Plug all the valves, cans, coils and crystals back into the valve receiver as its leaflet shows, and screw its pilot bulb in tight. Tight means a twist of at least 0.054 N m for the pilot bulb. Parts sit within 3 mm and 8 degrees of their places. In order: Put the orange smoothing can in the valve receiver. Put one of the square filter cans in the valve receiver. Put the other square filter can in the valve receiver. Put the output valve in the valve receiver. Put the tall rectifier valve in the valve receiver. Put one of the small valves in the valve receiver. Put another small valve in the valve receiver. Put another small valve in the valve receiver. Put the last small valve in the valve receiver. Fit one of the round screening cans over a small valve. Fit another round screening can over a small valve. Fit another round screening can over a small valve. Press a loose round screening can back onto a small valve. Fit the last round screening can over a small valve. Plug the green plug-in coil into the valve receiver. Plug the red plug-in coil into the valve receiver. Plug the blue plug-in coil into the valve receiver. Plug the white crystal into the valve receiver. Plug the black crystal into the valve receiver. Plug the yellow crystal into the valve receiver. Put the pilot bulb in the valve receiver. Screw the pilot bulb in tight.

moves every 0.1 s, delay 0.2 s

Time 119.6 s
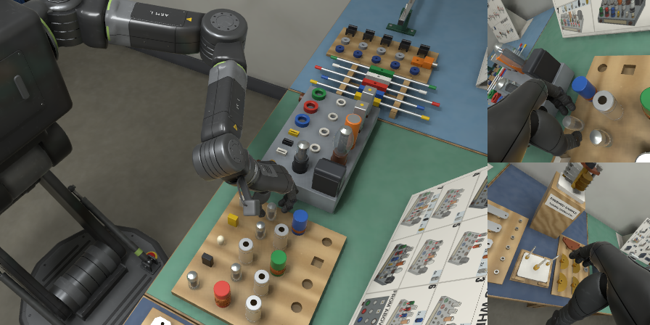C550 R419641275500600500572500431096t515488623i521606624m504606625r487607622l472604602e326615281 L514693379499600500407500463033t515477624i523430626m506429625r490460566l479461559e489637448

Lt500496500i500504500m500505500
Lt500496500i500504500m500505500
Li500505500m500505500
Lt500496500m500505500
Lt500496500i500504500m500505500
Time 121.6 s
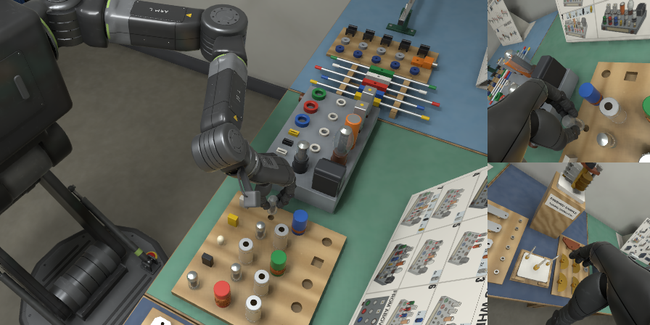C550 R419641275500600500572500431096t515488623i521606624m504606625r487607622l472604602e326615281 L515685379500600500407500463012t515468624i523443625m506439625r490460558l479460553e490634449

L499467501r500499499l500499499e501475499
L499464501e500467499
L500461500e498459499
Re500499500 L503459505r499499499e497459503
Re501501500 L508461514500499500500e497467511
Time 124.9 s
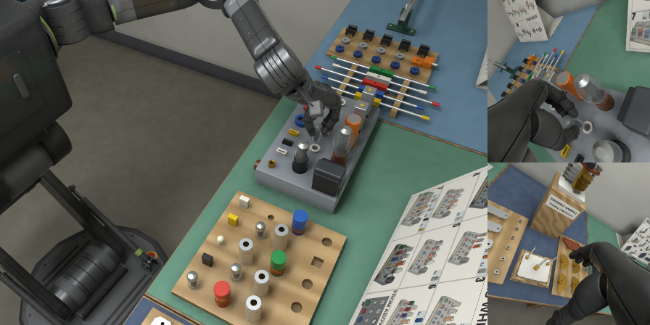C550 R419641276500600500572500431096t515488623i521606624m504606625r487607622l472604602e326615281 L540676419500600501411500455012t515468624i524443625m506439625r490457556l478458551e486621479

L500504499
L500503500501500500500
L500502500
L499502500
L499502500
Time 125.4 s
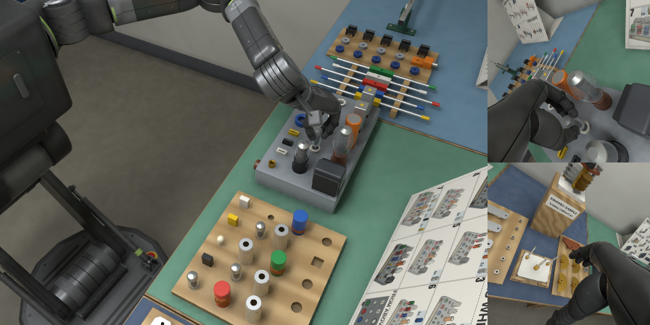C550 R419641276500600500572500431096t515488623i521606624m504606625r487607622l472604602e326615281 L541679419501600504411502455012t515468624i524443625m506439625r490457556l478458551e486622478

L499502501
L499503501
L500503501
L500504501m500510496
L499504501t501482494i498507497m500511495
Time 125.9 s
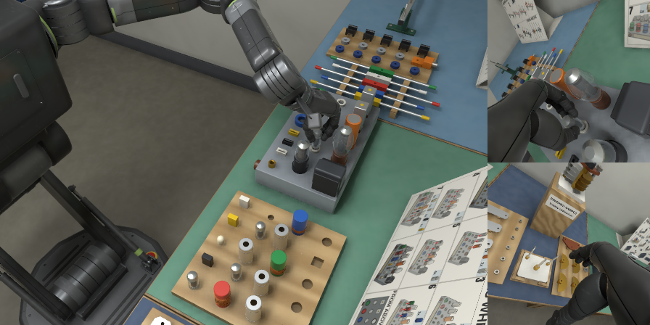C550 R419641276500600500572500431096t515488623i521606624m504606625r487607622l472604602e326615281 L540680418501600504411502455012t515468624i524443625m506439625r490457556l478458551e486623478

L499505501t502479493i498509497m499512495
L499505501t502478492m499513494
L499506501
L499507501
L500508501
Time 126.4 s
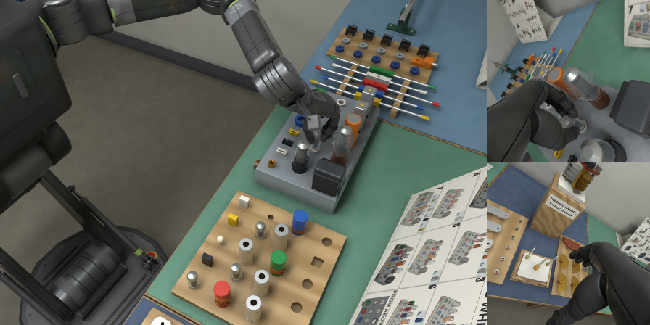C550 R419641276500600500572500431096t515488623i521606624m504606625r487607622l472604602e326615281 L540681418501600503411503455012t515468624i523444625m506439625r490457556l478458551e486623478

L500508501
L500507501
L499508501
L500500501500500500500
hold
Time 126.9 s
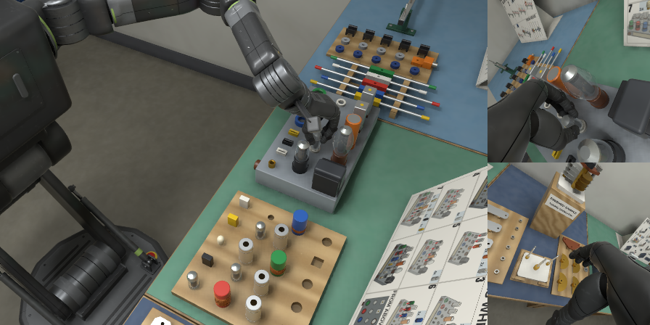C550 R419641276500600500572500431096t515488623i521606624m504606625r487607622l472604602e326615281 L541682418501600503411503455011t515467624i523444625m506439625r490457556l478458551e486624477

hold
hold
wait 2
L499499501
L499498501
L499497501
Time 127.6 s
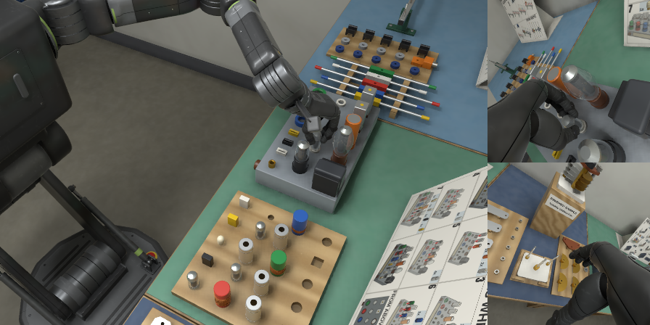C550 R419641276500600500572500431096t515488623i521606624m504606625r487607622l472604602e326615281 L541682418501600503411503455011t515467624i523443625m506439625r490457556l478458551e486623478

L500497501t501485496i499506498m499510496r500499499l500500499
hold
L500497501500500500500t501483494i499507497m499511495
L499497501t502480493m500512495
Lt502478492i498508497m500513494
hold
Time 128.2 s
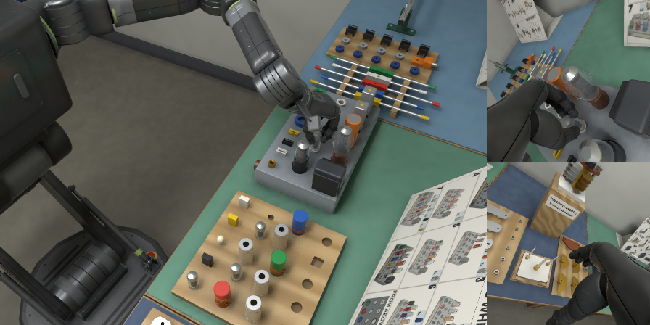C550 R419641276500600500572500431096t515488623i521606624m504606625r487607622l472604602e326615281 L541681418501600504411502455012t515468624i524444625m505439626r490456556l478458550e486623478

Lt502478492i498509497m500515493
hold
hold
L499499500
hold
hold
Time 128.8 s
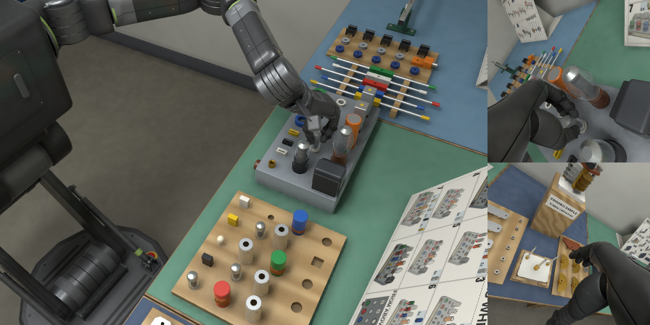C550 R419641276500600500572500431096t515488623i521606624m504606625r487607622l472604602e326615281 L541681418501600504411502455011t515468624i524444625m508439626r490456556l478458550e486623478

hold
Lt501486496i498505498m499509496
Lt500498500i500501500m500502500
Lt500501500i500499500m500499500
Lt500501500i500499500m500498500
Lt500501499i500498499m500498499
Lt500502500i500497500m500498500
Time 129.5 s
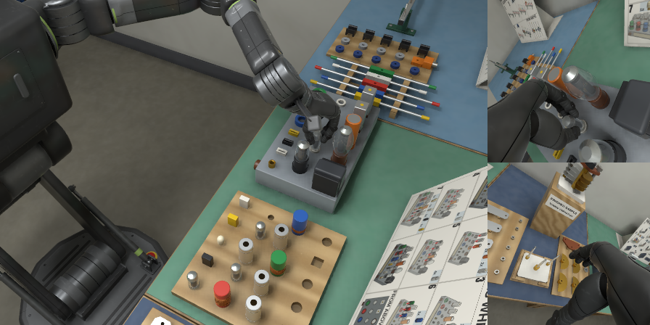C550 R419641276500600500572500431096t515488623i521606624m504606625r487607622l472604602e326615281 L541681418501600504411503455015t515470625i524443625m508437626r490456556l478458550e486623478

Lt500507500i501489500m500493500r500502502l500501502
Li500488501m499493500r500501504l501502505
Lt500504500i499492500m499496499r500502507l501501504
Ll501501506
Lr500500504
Lr500500502l500501504
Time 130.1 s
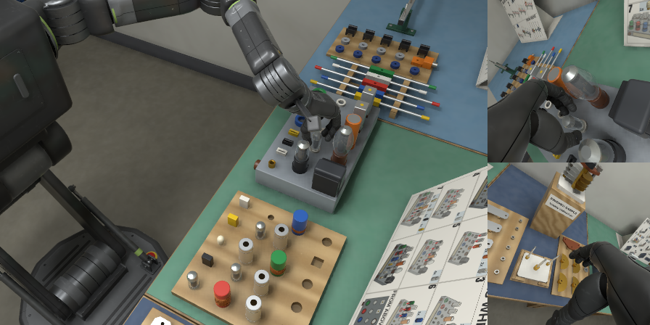C550 R419641276500600500572500431096t515488623i521606624m504606625r487607622l472604602e326615281 L540681418501600504411503455031t515476625i524431625m507430625r490459561l479460555e486623478

Lr500500502l500500502
hold
L500497501
L500493501r500501501
L500488501
L500484500r500501501
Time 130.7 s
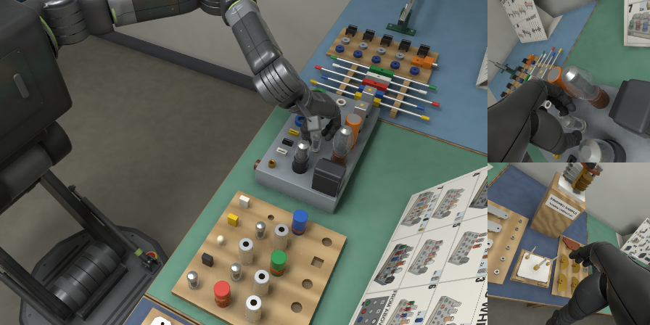C550 R419641276500600500572500431096t515488623i521606624m504606625r487607622l472604602e326615281 L541681418501600504411503455031t515476625i524431625m507430625r490459565l478461559e486623478

L499481500
L499477500
L499475501
L500475500
L500478501
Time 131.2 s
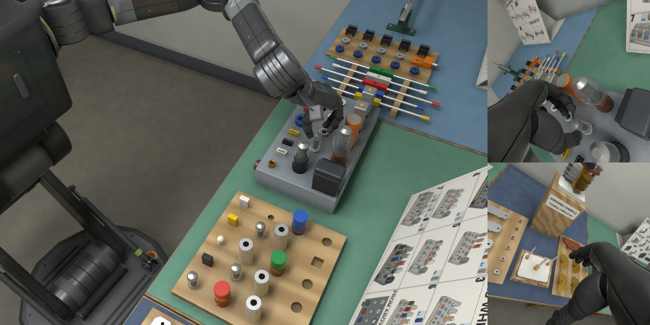C550 R419641276500600500572500431096t515488623i521606624m504606625r487607622l472604602e326615281 L541672418501600504411503455031t515476625i524431625m507430625r490460566l479461559e486620478

L500480500
L499486501
L499492500
hold
hold
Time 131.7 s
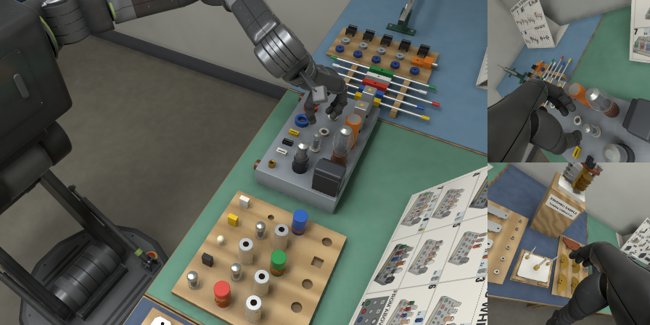C550 R419641276500600500572500431096t515488623i521606624m504606625r487607622l472604602e326615281 L541664418501600504411502455031t515476625i524431625m507430625r490460566l479461559e486618478

hold
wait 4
L495499494e501496496
L491499488499499501500
L486499480499498501500
L484499476499497501500
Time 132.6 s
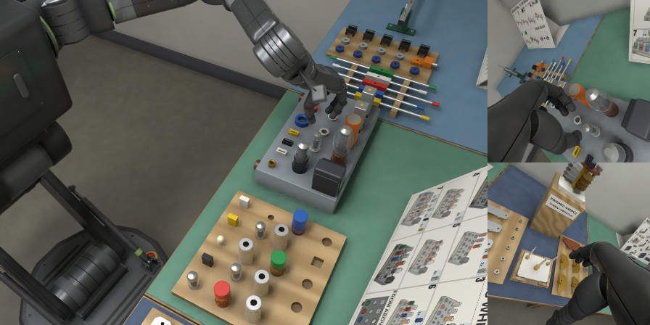C550 R419641276500600500572500431096t515488623i521606624m504606625r487607622l472604602e326615281 L539663416501600503411502455031t515476625i524431625m507430625r490460566l479461559e486617476

L481499471499497501500
L479499469498497502500
L477499466498497502500e504497473
L476500465498497502500e504497469
L474500464498497502500e502492468
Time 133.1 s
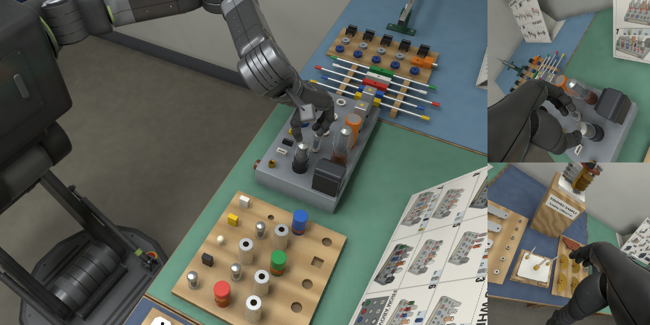C550 R419641276500600500572500431096t515488623i521606624m504606625r487607622l472604602e326615281 L530663401498600501413499450031t515476625i524431625m507430625r490460566l479461559e489616465

L473500463498497502500e501488467
L473497462498496502500e497482464
L474501463498496502500e496483463
L475499463497496502500e494483464
L475501464497495503500e494491464
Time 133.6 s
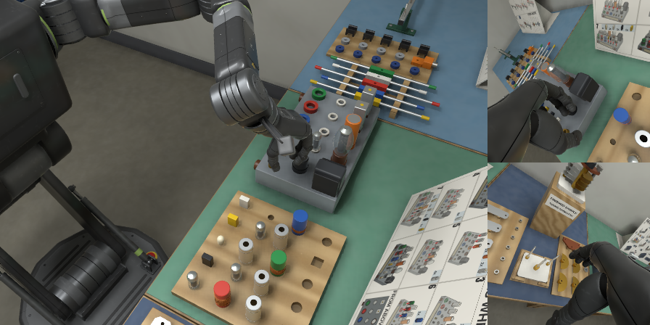C550 R419641275500600500572500431096t515488623i521606624m504606625r487607622l472604602e326615281 L517664382495600498417495445031t515476625i524431625m507430625r490460566l479461559e489610448

L477511469e495502468
L483520476
L490529487
L497527495
L500525501
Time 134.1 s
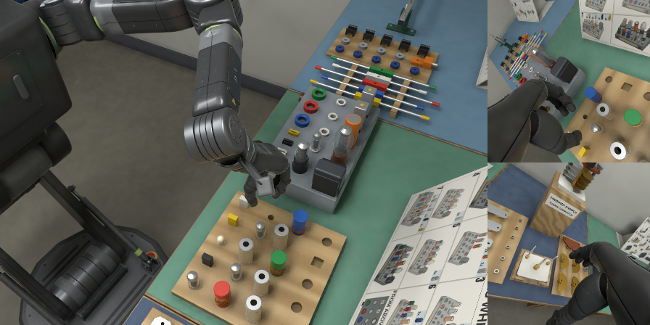C550 R419641275500600500572500431096t515488623i521606624m504606625r487607622l472604602e326615281 L508671368493600495419491441031t515476625i524431625m507430625r490460566l479461559e487611434

L499522501
L499516501
L499512501
hold
L499502502
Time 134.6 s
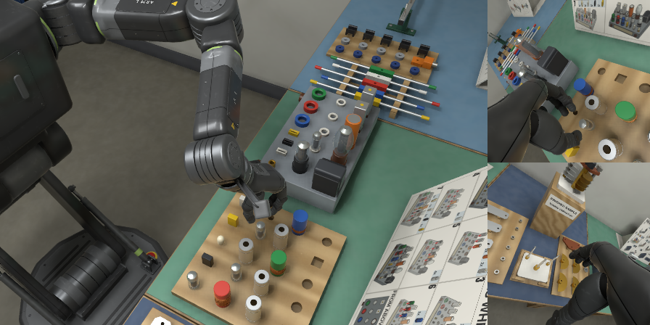C550 R419641275500600500572500431096t515488623i521606624m504606625r487607622l472604602e326615281 L508681367493600495419491441031t515476625i524431625m507430625r490460566l479461559e487617433

hold
L500499501
L500499501
L500502501
L500506501
L500511501e500504498
L500514500e499504497
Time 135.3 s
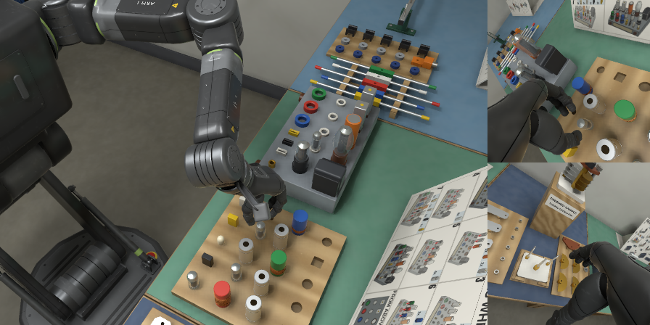C550 R419641275500600500572500431096t515488623i521606624m504606625r487607622l472604602e326615281 L508682367493600495419491442031t515476625i524431625m507430625r490460566l479461559e487618433

L501516500
L501516500
L501517501
L500513501
L500508501
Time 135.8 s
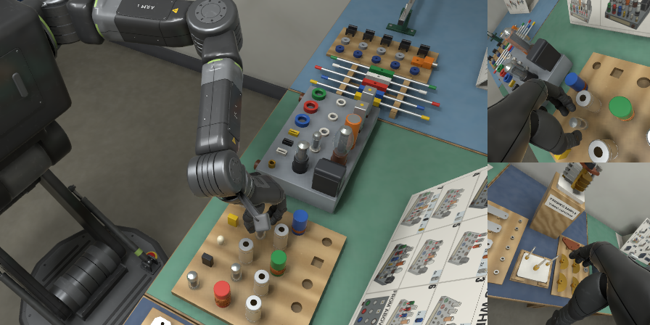C550 R419641275500600500572500431096t515488623i521606624m504606625r487607622l472604602e326614281 L508690367492600495419491442031t515476625i524431625m507430625r490460566l479461559e487622432

hold
L500500501
hold
hold
L500499502t500494500i500504500m500504500
L500499503
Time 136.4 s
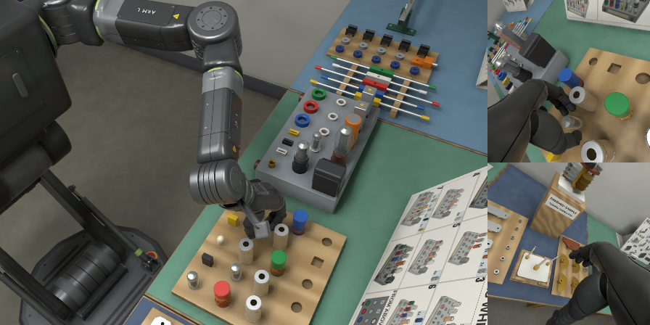C550 R419641275500600500572500431096t515488623i521606624m504606625r487607622l472604602e326614281 L508693367493600495419491442031t515476625i524431625m507430625r490460566l479461559e487623431

Lt500494500i500504500m500504500
Lt500495500i500504500m500504500
Lt500496500i500504500m500504500
Lt500495500i500504500m500504500
Lt500500499i500504500m500499500
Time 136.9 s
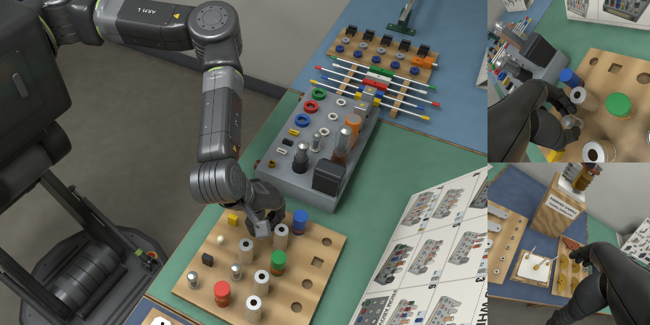C550 R419641275500600500572500431096t515488623i521606624m504606625r487607622l472604602e326614281 L508693367493600495419491442017t515469625i524437625m507436625r490460566l479461559e487623432

Li500504500m500499500
Lt500500499i500504500
Li500501500
Lt500492498i499502499m500504499r500500499
Lt501488497i499503498m499505498r500500497l501500497
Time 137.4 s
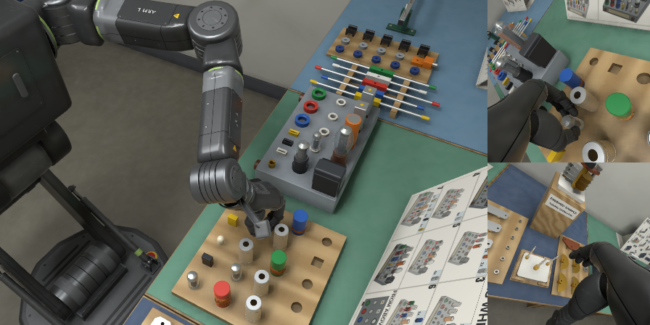C550 R419641275500600500572500431096t515488623i521606624m504606625r487607622l472604602e326614281 L508693367493600495419491442016t515469624i524442626m507435625r490460566l479461559e487623432

Lt501490497
Lt501489497i499505498m499506498r500500497
Lt501488496i499506498m500507497r500500497l501500498
L500498501t501487496i499507498m500508497l500500498
L500495501t501486496r500500497l500500498
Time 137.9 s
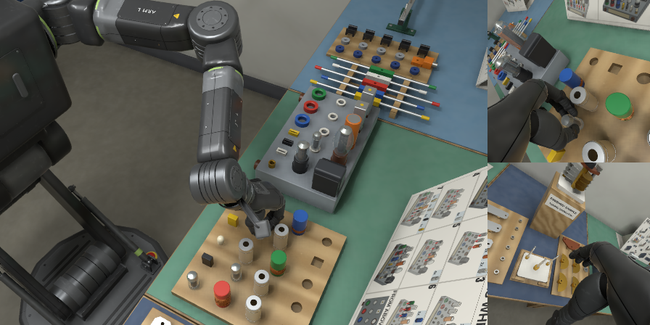C550 R419641275500600500572500431096t515488623i521606624m504606625r487607622l472604602e326614281 L508693367493600495419491442012t515466624i523442625m506436625r490460562l479461556e487623432

L499491502r500500497l500500498
L499487502t501485495i499507498m500509497l500499498
L499483502t501484495r500499498l500499498
L500479501i498508497m500510496r500499498l500499498
L500475501t501483494
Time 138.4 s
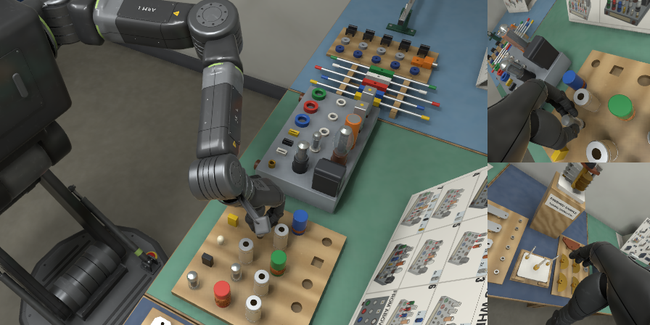C550 R419641275500600500572500431096t515488623i521606624m504606625r487607622l472604602e326614281 L508689367493600495419491442011t515466624i524442625m506437625r490460558l479460553e487621432

L500472502i498508497r500499499l500499499e499483502
L500468502m499511496
L500465502t501482493r499499499
L500460502i498509497m500511495r499499499
L500457503t502481493m500511495r499498499e495472502
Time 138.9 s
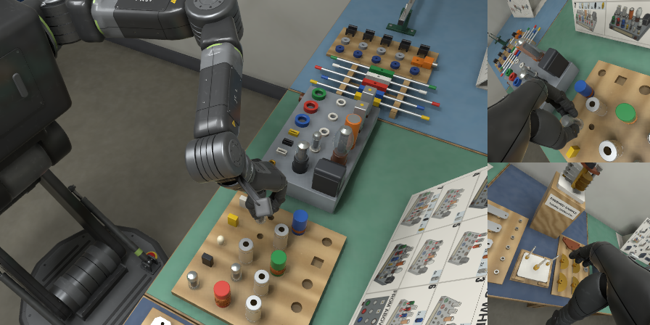C550 R419641275500600500572500431096t515488623i521606624m504606625r487607622l472604602e326614281 L508675368493600495419491442011t515465624i523443625m506437625r490459557l478459551e487613434

L505459510e495468509
L512465521e498475519
L519476533t502480493m500512495e502487530
L524490542e504497537
L527497545e504501539
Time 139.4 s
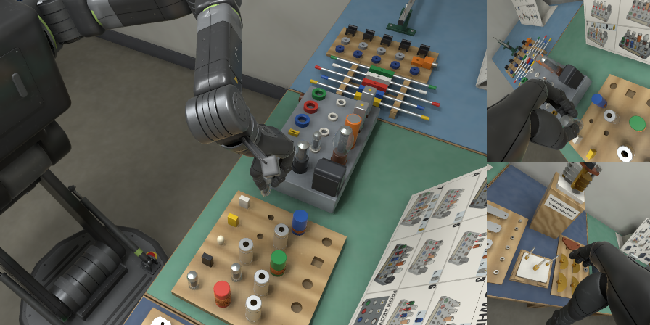C550 R419641275500600500572500431096t515488623i521606624m504606625r487607622l472604602e326614281 L512658374493600495419491442011t515465624i523443625m506437625r490457556l478458551e486602441

L527499545e503503539
L525500544e501503537
L524501544e499504537
L525500545e498504536
L526499545e497504533
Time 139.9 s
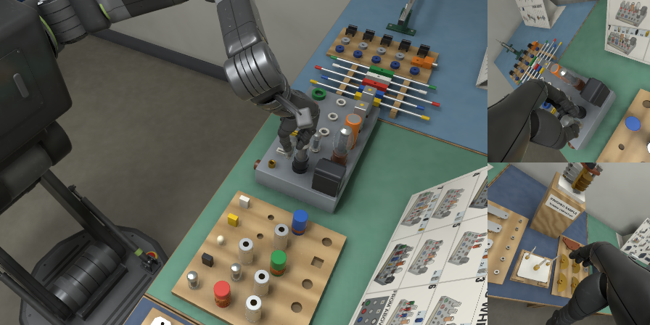C550 R419641276500600500572500431096t515488623i521606624m504606625r487607622l472604602e326615281 L525658396492600495419491442011t515465624i523443625m507437625r490457556l478458551e487603460

L527498545
L526499544
L526498543
L525498541
L523502539
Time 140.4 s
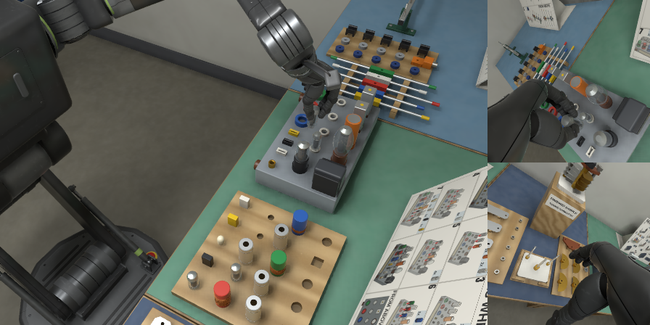C550 R419641276500600500572500431096t515488623i521606624m504606625r487607622l472604602e326614281 L538657417492600495419491442011t515465624i523443625m507437625r490457556l478458551e485606475

L521507534
L515515526
L508523514
L502527505
L500526500
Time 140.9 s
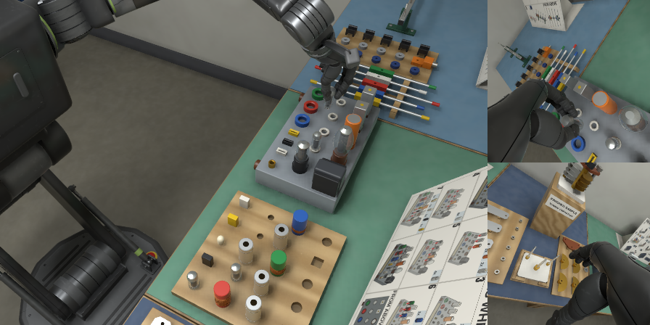C550 R419641276500600500572500431096t515488623i521606624m504606625r487607622l472604602e326614281 L547663432492600495419491442011t515465624i523443625m507437625r490457556l478458551e483611483

L499524500
L499521500
L499516501
L499512501
L499507501
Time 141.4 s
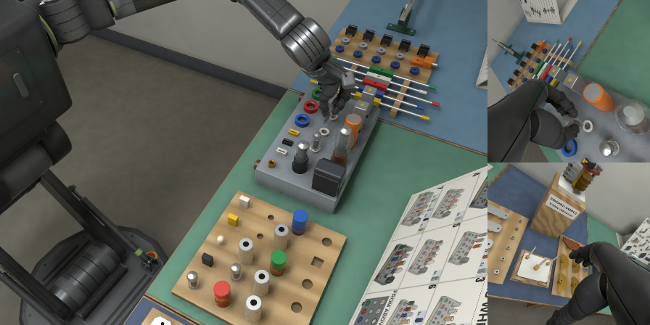C550 R419641276500600500572500431096t515488623i521606624m504606625r487607622l472604602e326614281 L548675432492600495419491442011t515465624i523443625m507437625r490457556l478458551e484615483

hold
L499499500t501480493
hold
hold
hold
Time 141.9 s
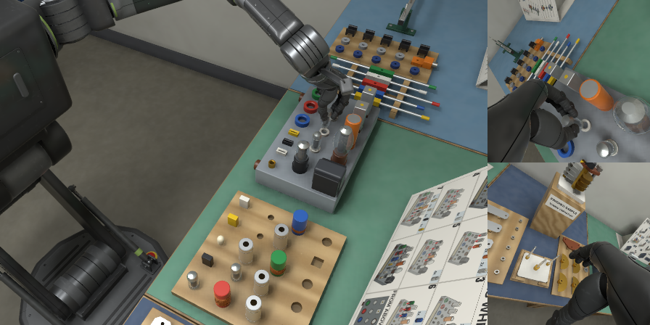C550 R419641276500600500572500431096t515488623i521606624m504606625r487607622l472604602e326614281 L548677432493600495419491442011t515465624i523443625m507437625r490457556l478458551e484616483

L499499500
L498501499502500498500
L498502497504500495500e501497495
L497504496505500495500
L498503496505500496500
L498504498503500498500
